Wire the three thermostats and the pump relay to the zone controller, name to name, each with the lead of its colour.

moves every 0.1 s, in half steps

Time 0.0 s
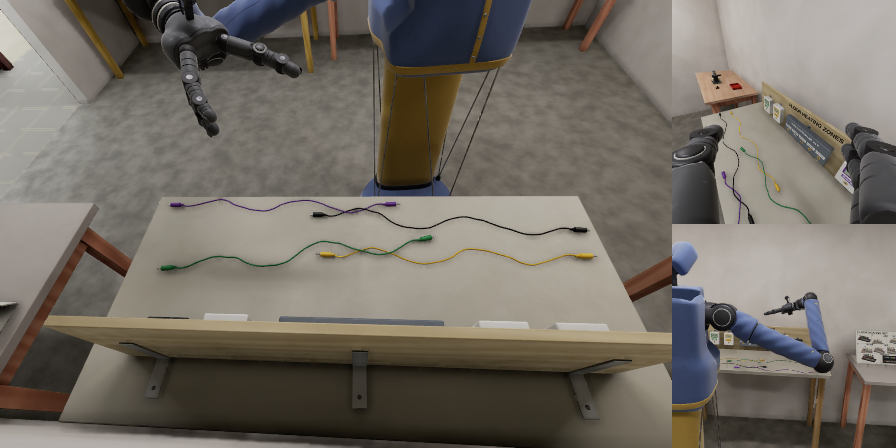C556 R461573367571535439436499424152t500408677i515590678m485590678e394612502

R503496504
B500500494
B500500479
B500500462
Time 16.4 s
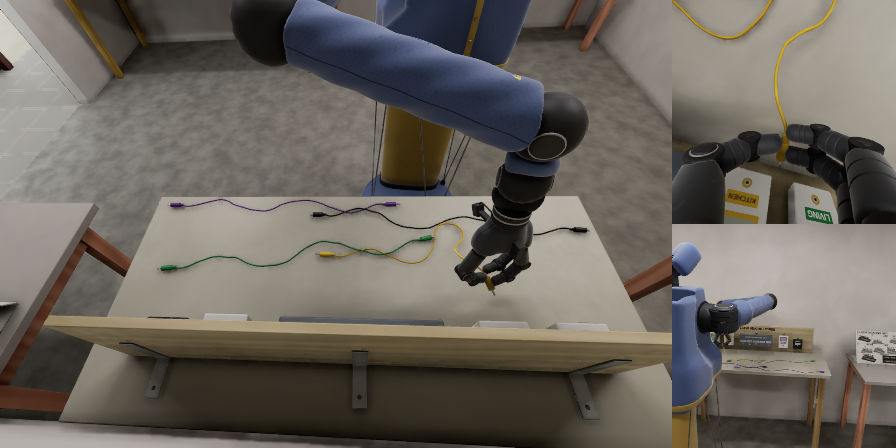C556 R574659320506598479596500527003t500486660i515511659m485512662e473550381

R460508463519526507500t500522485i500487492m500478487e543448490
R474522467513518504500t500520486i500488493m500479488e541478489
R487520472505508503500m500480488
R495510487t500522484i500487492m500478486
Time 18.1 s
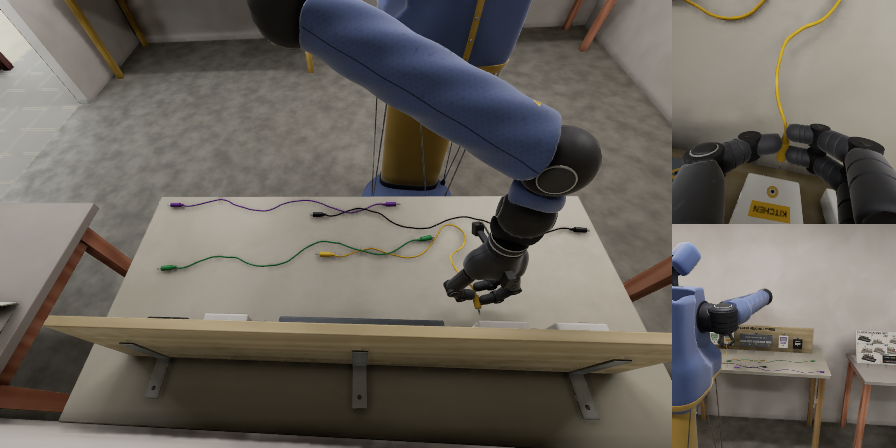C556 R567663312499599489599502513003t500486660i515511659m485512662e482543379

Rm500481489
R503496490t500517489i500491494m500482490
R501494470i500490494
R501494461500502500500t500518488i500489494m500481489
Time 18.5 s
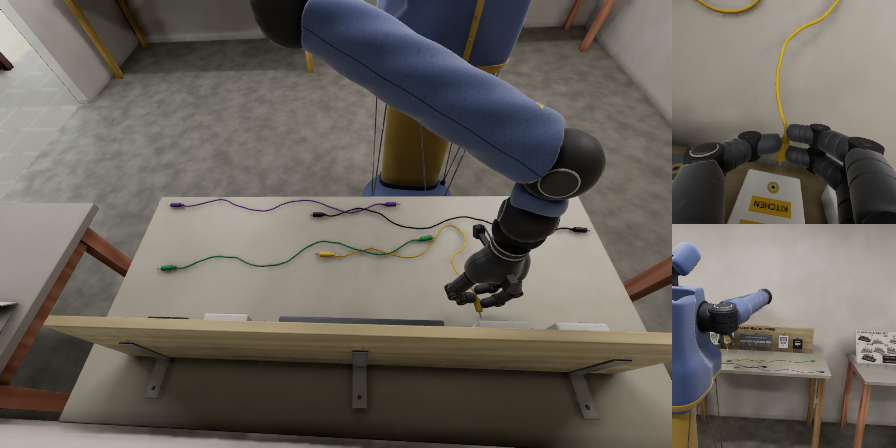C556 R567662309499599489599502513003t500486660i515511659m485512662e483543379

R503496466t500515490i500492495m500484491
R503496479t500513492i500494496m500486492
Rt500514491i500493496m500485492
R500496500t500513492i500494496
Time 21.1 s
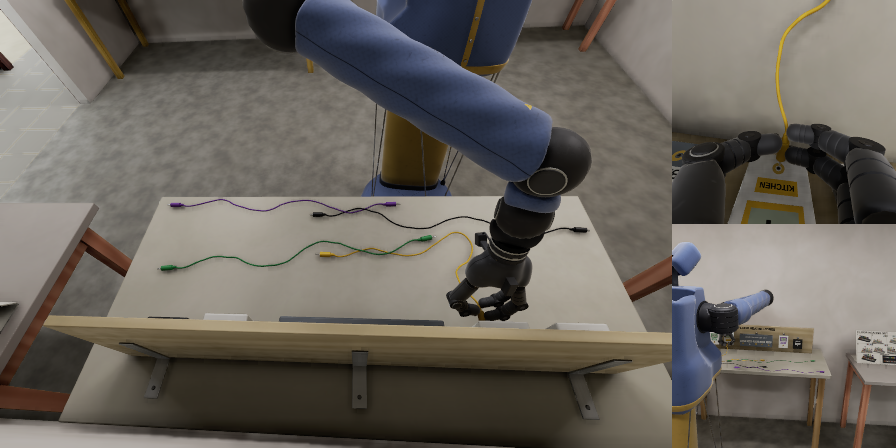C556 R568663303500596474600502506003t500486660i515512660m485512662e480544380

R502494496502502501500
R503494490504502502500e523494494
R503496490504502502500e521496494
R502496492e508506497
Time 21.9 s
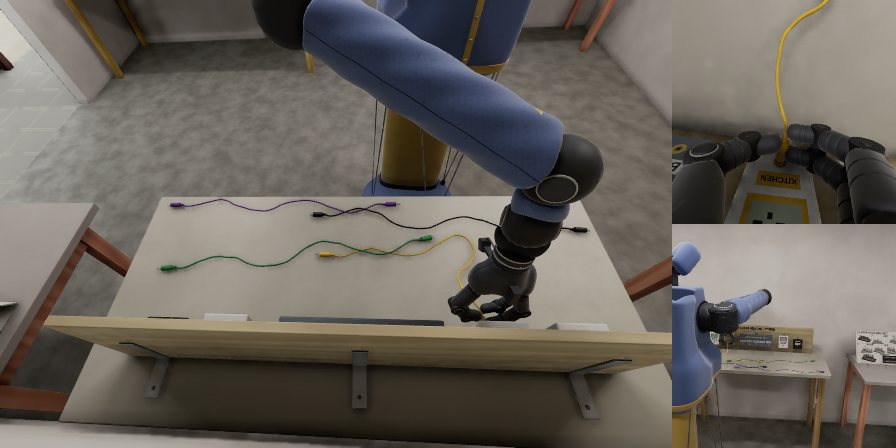C556 R567662300499597476600502505003t500486660i515512660m485512662e483544379

Rt500519486i500488492m500480488
Rt500521485i500486491m500478487
Rt500524482i500484490m500476485
R503496495
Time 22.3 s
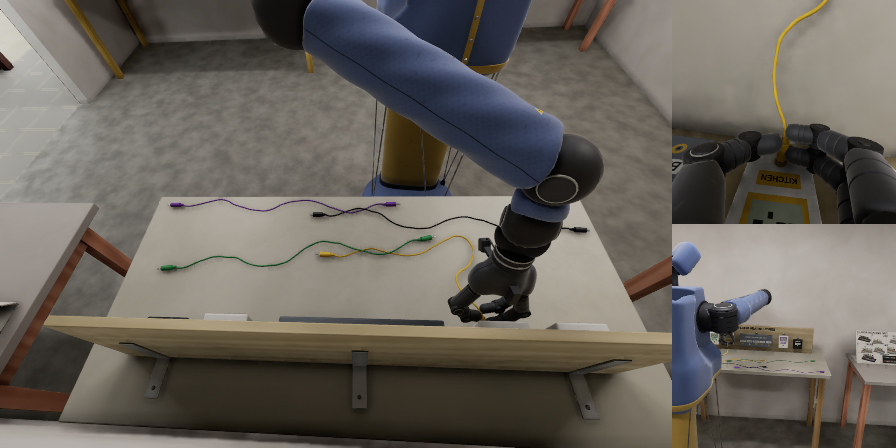C556 R567662300499597476600502505002t500486660i515511659m485512662e483543379

R503496490
R503498486
R503498484
R502498483
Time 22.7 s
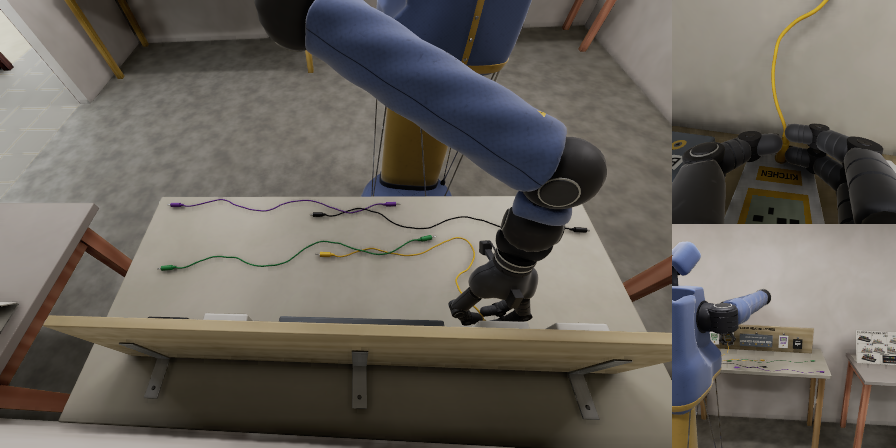C556 R567662298499597476600502505002t500486660i515510659m485512662e484544379

R501498480
R502498479
hold
hold
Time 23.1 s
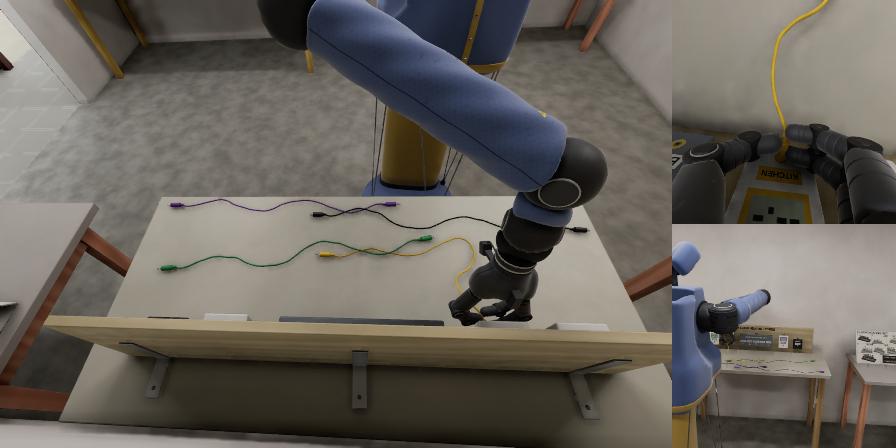C556 R567662298499597476600502505002t500486660i515510659m485512662e485544378

R502498492
R501498503
R503498504
R503498504
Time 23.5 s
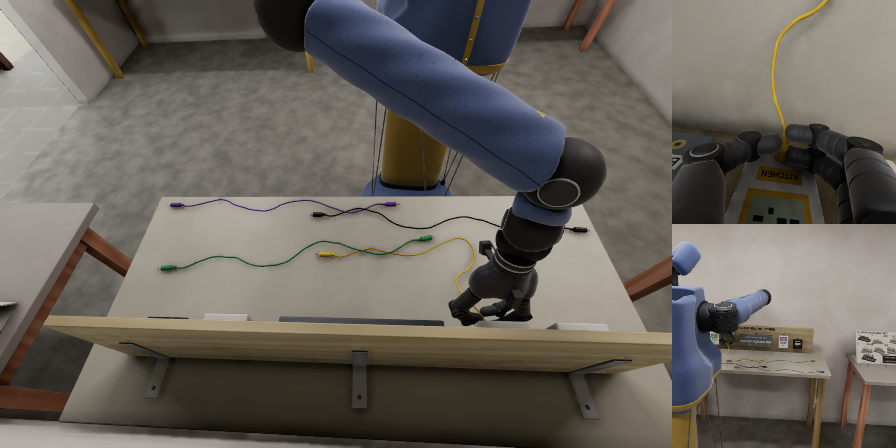C556 R567662298499597476600502505002t500486660i515510659m485512662e484544378

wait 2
Rt500522484i500487492m500478487
R503498499t500511491i500496496m500490492
Rt500497498i500506500m500503497
Rt500492500i500509501m500507498
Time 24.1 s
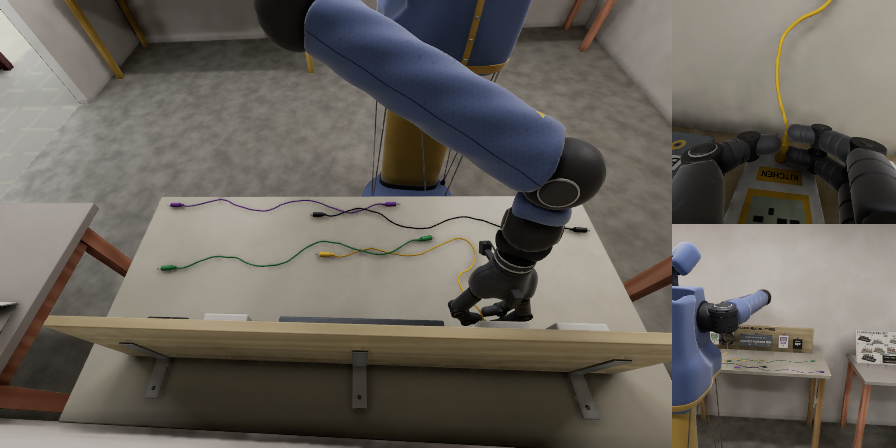C556 R567662298499597476600502505006t500485658i515514659m485513660e484544379

Rt500492500i500508501m500508499
Rt500493500i500507501
Rt500498500i500503501m500503501
R503494508i500500501
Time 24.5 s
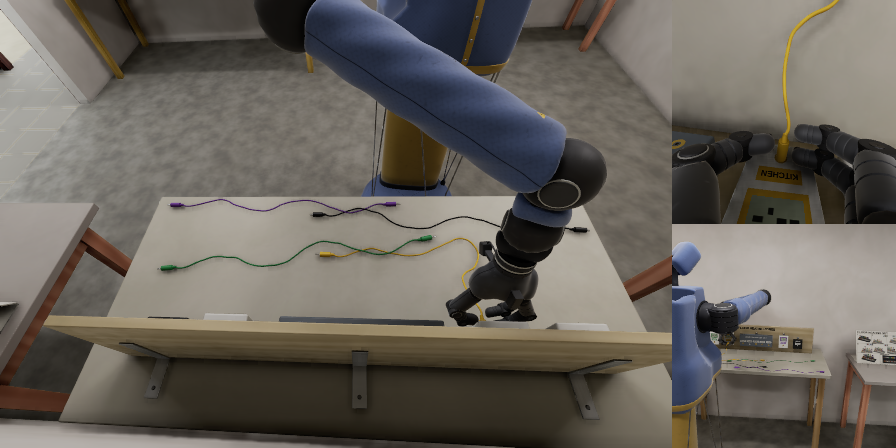C556 R567662298499597476600502505020t500478659i515521660m485520660e484544379

R503480526t500501500i500499500m500499500
R504464546498504499500
R502456559495516493500e457484515
R497460565493526488500e440486522
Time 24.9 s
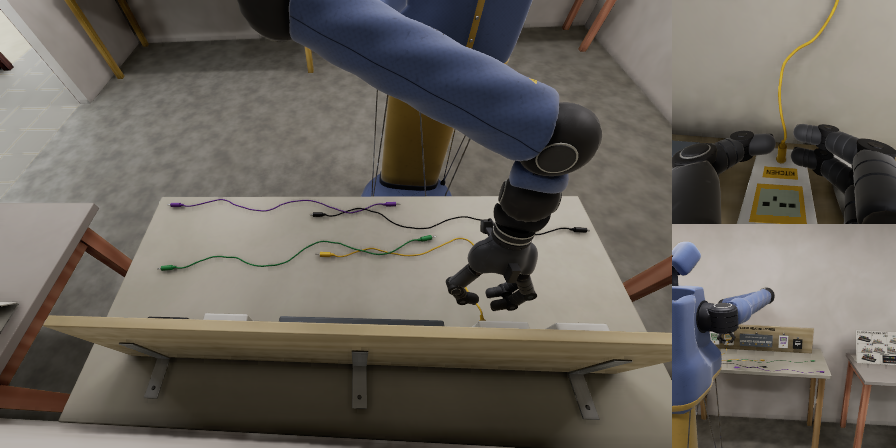C556 R567655308500596473600499497019t500479659i515520660m485520660e478540381

R476474562492530485500
R453486555490532484500
R437494547490532484500
R433498541492530485500
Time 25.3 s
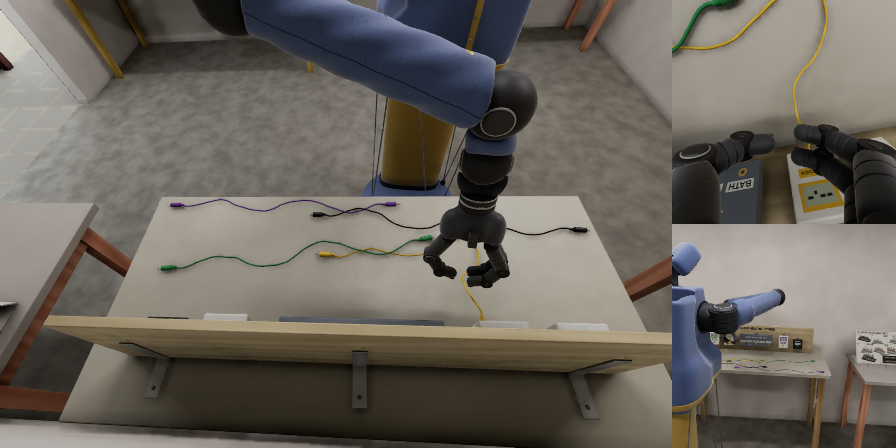C556 R556652319504593465595486474019t500479659i515520660m485520660e459541388

R431502537491532487500e414520545
R429506537493532488500e420518546
R427506536495532487500e424520547
R423506534497532488500e424518552
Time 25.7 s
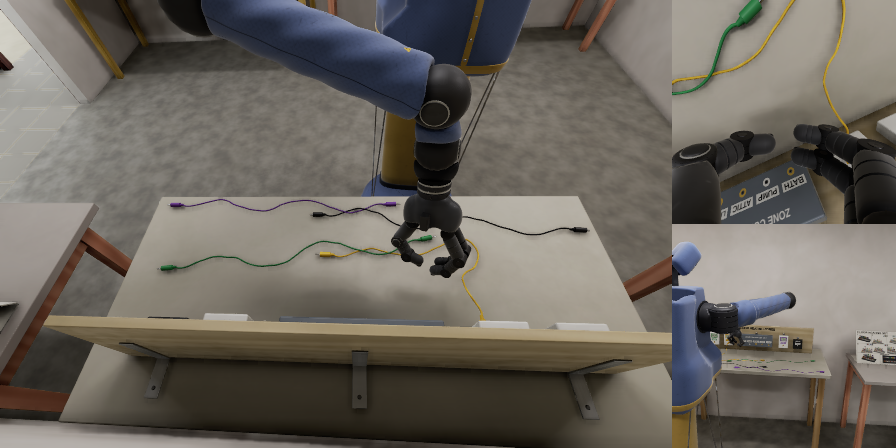C556 R540654326505591459584475453019t500479659i515520660m485519660e441545398

R422506533499534488500
R423504531500536491500
R424504532504534493500
R425506530508534493500e457506537
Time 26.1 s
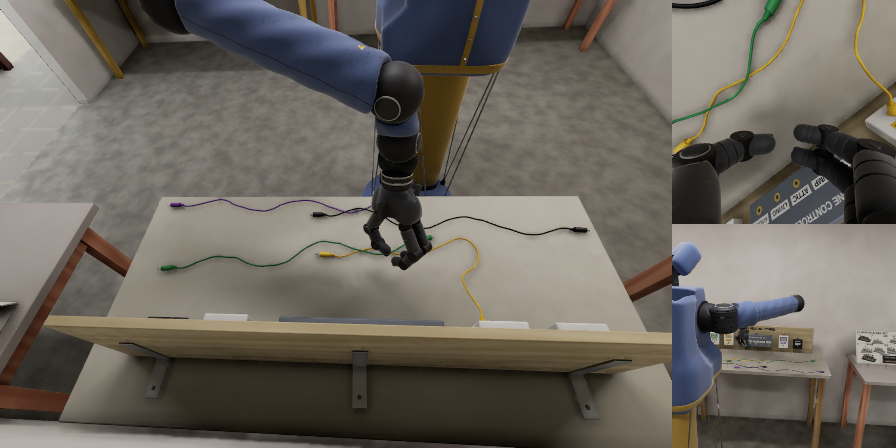C556 R522655333501591460567470432019t500479659i515520660m485519660e428548409

R428506529512534495500e467496531
R431504528514534498500
R433502528516532499500e481486520
R439502526518532500500e492464512
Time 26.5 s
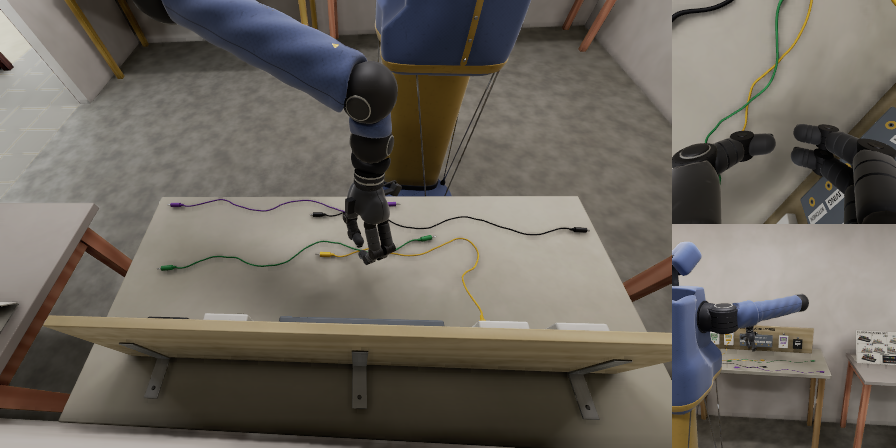C556 R507657339494595470547476415019t500479659i515520660m485519660e421546415

R439502524520532501500e505440504
R440502522521530502500e512444499
R442500523522528504500e516454494
R445500522522528504500e514466494
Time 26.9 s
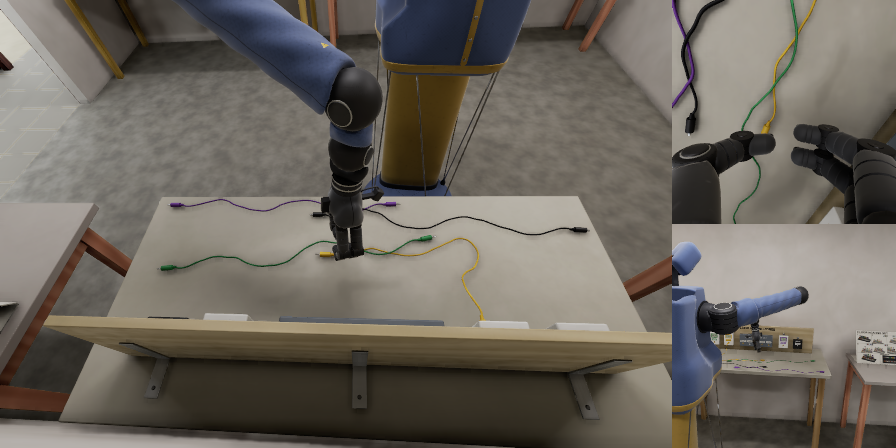C556 R493658344488598487527491404019t500479659i515520660m485519660e423534415

R455502518520524505500e513482491
R464502514515518505500e513484491
R483498507507510504500e510488494
Re507496495
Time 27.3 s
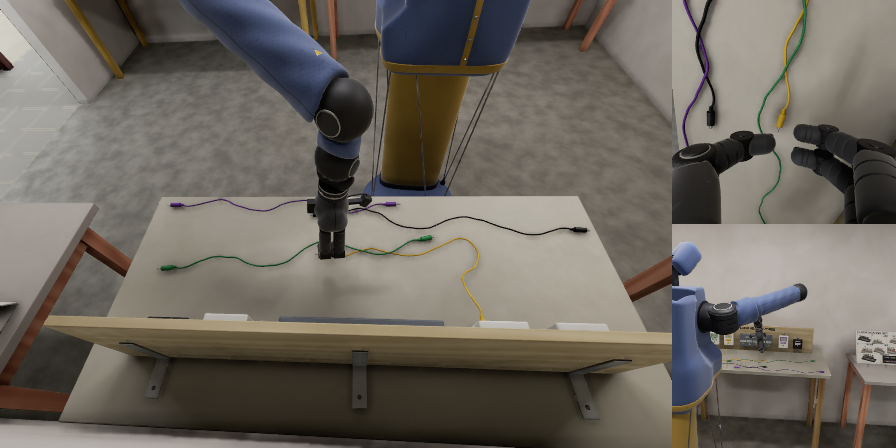C556 R486659346485599497515500401019t500479659i515520660m485519660e425529414

hold
hold
R501526503500510500500t500499500i500501500m500502500
R503554504500520500500
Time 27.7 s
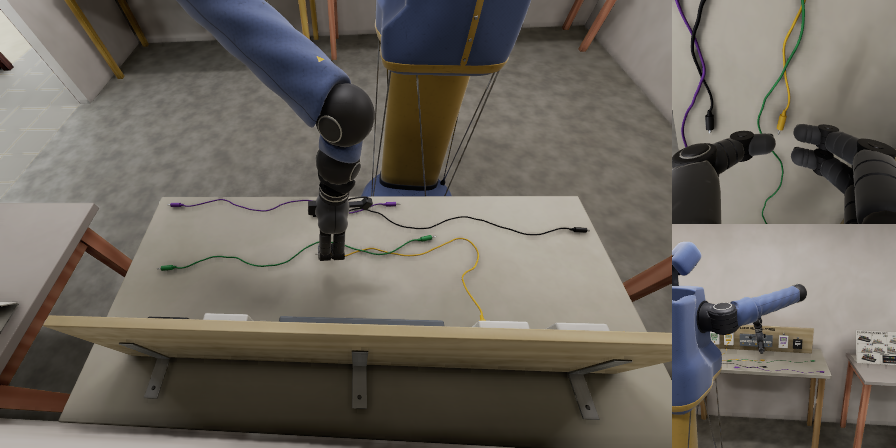C556 R486663347485599499510500401019t500478659i515520660m485520660e426530413

R503570504500524500500
R504570502500524500500e512548479
R503558504500516500500e510536485
R503540504
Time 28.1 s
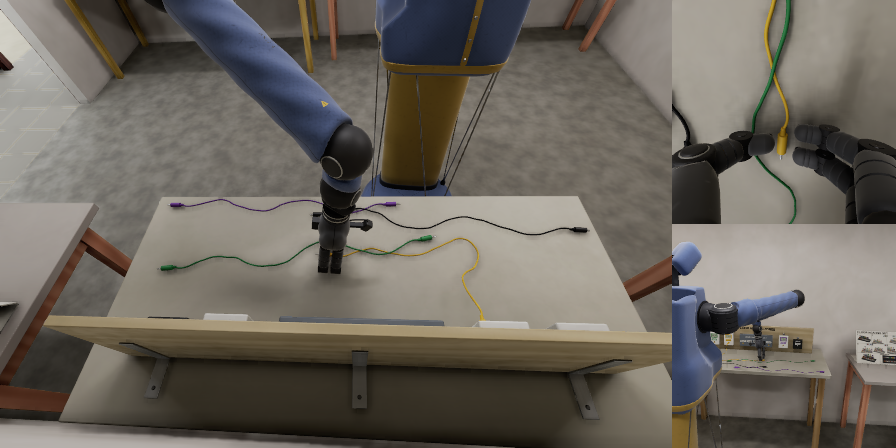C556 R487677347485599501496501400021t500478659i515521660m485521660e428539409

R501526503499502502500
R501518503
R501510503500500500500
Ri500502503
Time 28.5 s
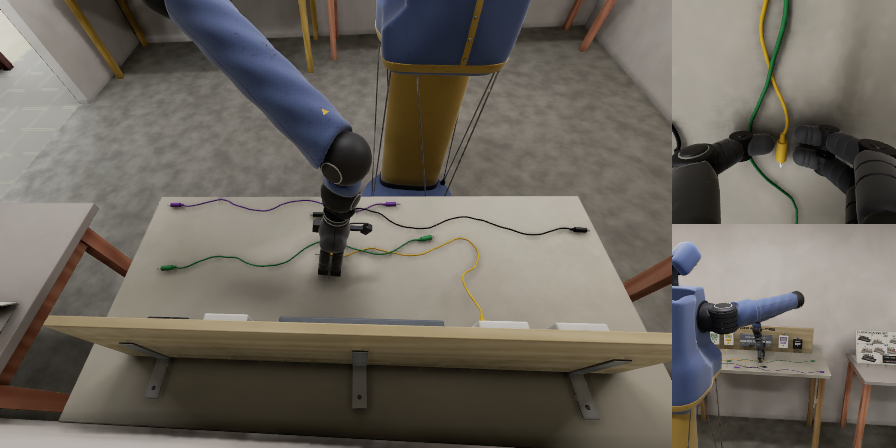C556 R487679347485599501496500400020t500478658i515520657m485521660e428542409

R501508503t500499501i500502504
hold
Rt500503501i500500504m500496500
R502510505t500504501i500498503m500495500
Rt500504501m500495500
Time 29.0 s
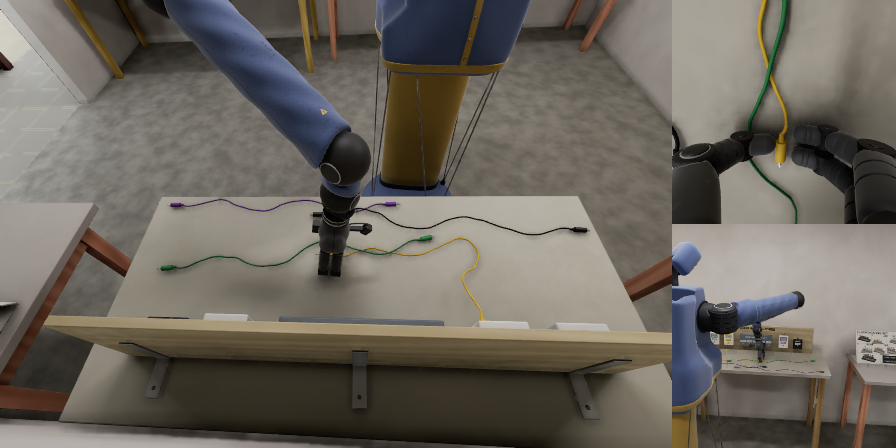C556 R487679346485599501495500400016t500480658i515519657m485519660e428542409

Rt500503501i500498503m500495500
R502510505t500503501i500498503m500495500
Rm500495500
Rt500498501i500503503m500498500
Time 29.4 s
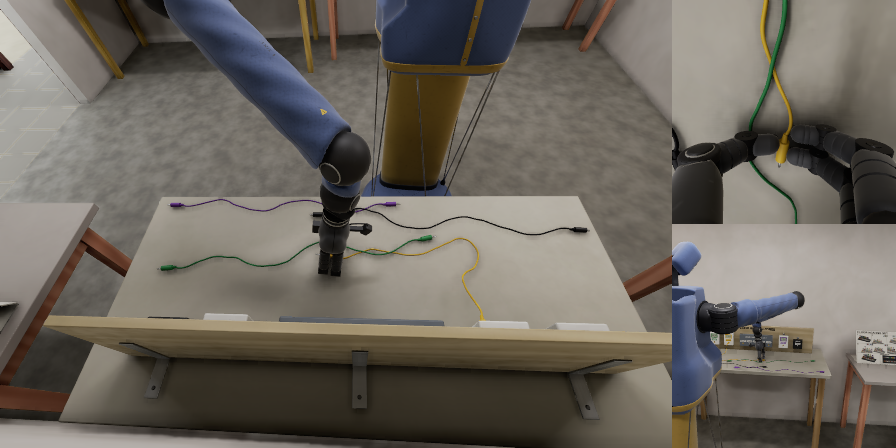C556 R487679346485599500495500400009t500483658i515517657m485514661e428542409

Rt500506497i500496500m500493496
Rt500514491i500489496m500486492
R501510507t500521486i500484493m500482488
Rt500519487i500485494m500482489
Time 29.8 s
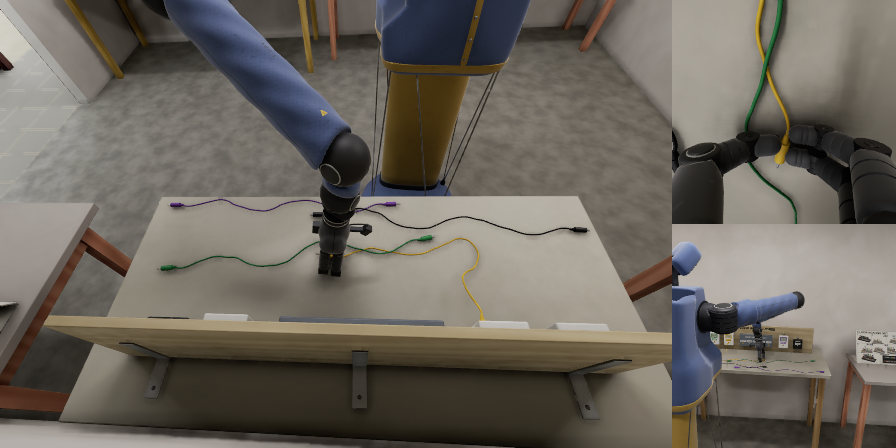C556 R487680346485599500495500400004t500486656i515513655m485512659e428543409

Rt500519488m500482490
hold
Rt500519488i500487495
R502504505
R502490505
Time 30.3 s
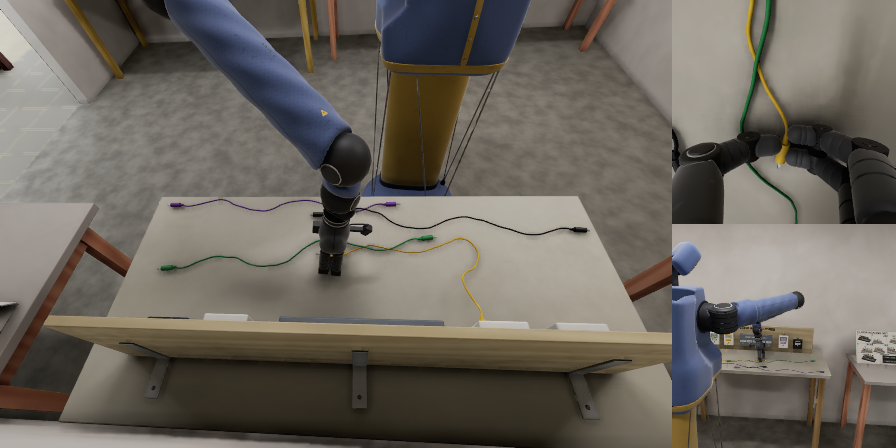C556 R487680346485599501495500400003t500486657i515513656m485512659e428542409

R502472505501498503500
R502450505499486502500t500519488i500487494
R503442504500476500500t500516490i500489495m500484492e491464514
R503460504500482500500t500514491i500491496m500485493e496472509
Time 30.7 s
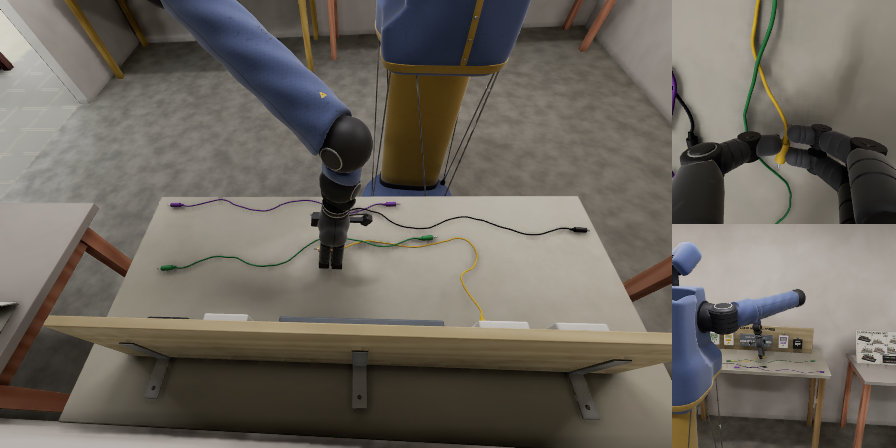C556 R486672347484599499505500400003t500486657i515512657m485512659e427537411

Ri500490496e503494499
Rt500515491
hold
hold
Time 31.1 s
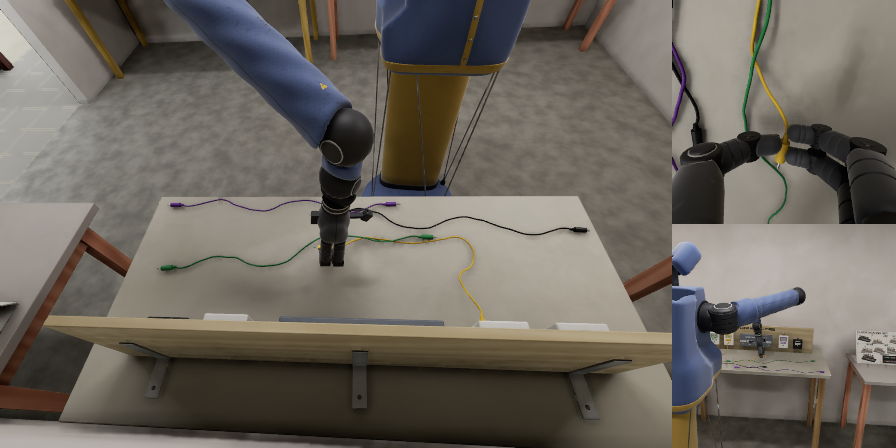C556 R487670347484599499508500400003t500486658i515512658m485512660e427536411

hold
R499488497496488498500
R495480491493476496500
R495476488490470497500t500517489i500489494m500483491
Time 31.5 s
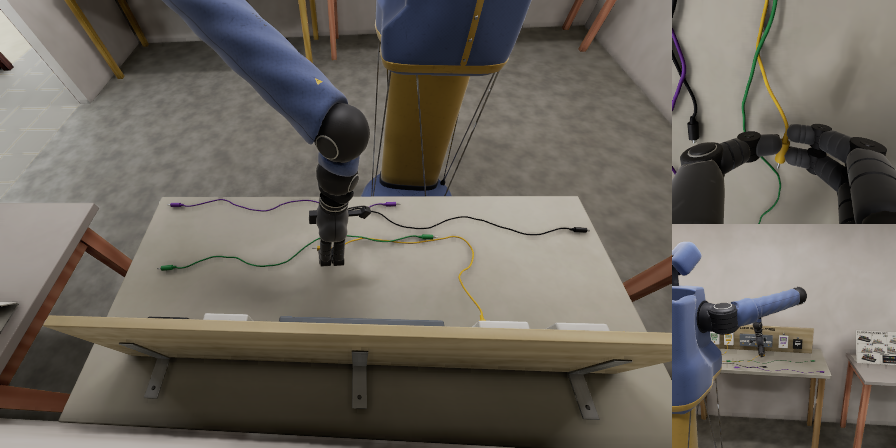C556 R486668346486599495516498401003t500486658i515513658m485512660e424535413

R494474486489468499500
R494472481489466499500t500519488i500487493m500482490
R492474480488466501500t500521486i500485492m500480489e478486527
R490476480489466504500t500522485i500484491m500479488
